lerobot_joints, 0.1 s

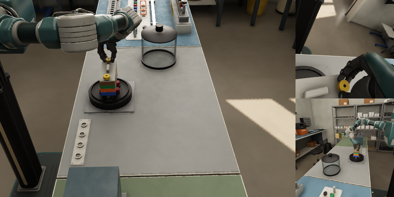R joints 105 27 -114 102 -41 66 92, 394 20 153, 0 -1 -100, -81 59 -1, 14, tips 9 32 123, 25 59 124, 6 64 125, -10 43 56, -22 41 51. Torso joints 737. Base. Camera 537 -1034 832, 1 76 -65, 100 -2 0
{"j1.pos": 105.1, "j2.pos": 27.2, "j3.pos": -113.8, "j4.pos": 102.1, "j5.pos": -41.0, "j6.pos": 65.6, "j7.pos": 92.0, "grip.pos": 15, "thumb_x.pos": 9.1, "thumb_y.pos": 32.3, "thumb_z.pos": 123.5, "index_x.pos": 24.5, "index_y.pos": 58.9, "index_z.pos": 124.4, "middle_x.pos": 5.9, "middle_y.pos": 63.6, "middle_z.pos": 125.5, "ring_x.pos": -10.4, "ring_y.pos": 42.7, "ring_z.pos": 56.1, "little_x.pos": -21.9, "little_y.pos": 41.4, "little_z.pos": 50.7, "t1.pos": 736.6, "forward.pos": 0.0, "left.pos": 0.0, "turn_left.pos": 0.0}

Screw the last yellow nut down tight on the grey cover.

{"j1.pos": 109.2, "j2.pos": 32.8, "j3.pos": -118.5, "j4.pos": 110.3, "j5.pos": -43.6, "j6.pos": 47.7, "j7.pos": 112.0, "grip.pos": 1, "thumb_x.pos": 21.6, "thumb_y.pos": 60.1, "thumb_z.pos": 111.7, "index_x.pos": 21.6, "index_y.pos": 47.9, "index_z.pos": 120.1, "middle_x.pos": 5.5, "middle_y.pos": 47.1, "middle_z.pos": 118.3, "ring_x.pos": -10.6, "ring_y.pos": 43.0, "ring_z.pos": 56.0, "little_x.pos": -21.6, "little_y.pos": 41.4, "little_z.pos": 50.6, "t1.pos": 736.5, "forward.pos": 0.0, "left.pos": 0.2, "turn_left.pos": 0.0}
